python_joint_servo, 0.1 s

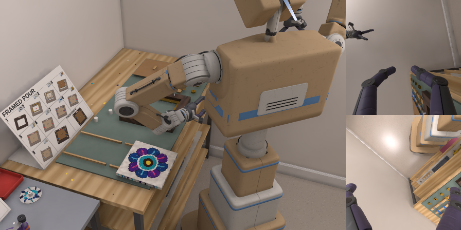R joints -28 145 27 110 -57 37 59, 361 -361 1144, 0 0 -100, 0 100 0, 126, tips 0 -101 127, 0 102 129. L joints 40 54 -117 110 38 15 38, 276 99 942, 42 -89 -14, -6 13 -99, 33, tips 0 25 146, 0 -25 146. Torso joints 589. Base. Camera -967 713 1937, 75 -27 -61, -34 -94 1
right.servo_j([-0.495, 2.526, 0.477, 1.928, -0.997, 0.647, 1.032])
right.gripper.move(0.126)
right.move_thumb(0.000, -0.101, 0.127)
right.move_index(0.000, 0.102, 0.129)
left.servo_j([0.692, 0.943, -2.049, 1.928, 0.661, 0.254, 0.660])
left.gripper.move(0.033)
left.move_thumb(0.000, 0.025, 0.146)
left.move_index(0.000, -0.025, 0.146)
torso.move(0.589)
base.move(0.000, 0.000, 0.000)

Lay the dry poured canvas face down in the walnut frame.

right.move_index(0.000, 0.103, 0.129)
left.gripper.move(0.034)
left.move_thumb(0.000, 0.026, 0.146)
base.move(0.000, 0.001, 0.010)
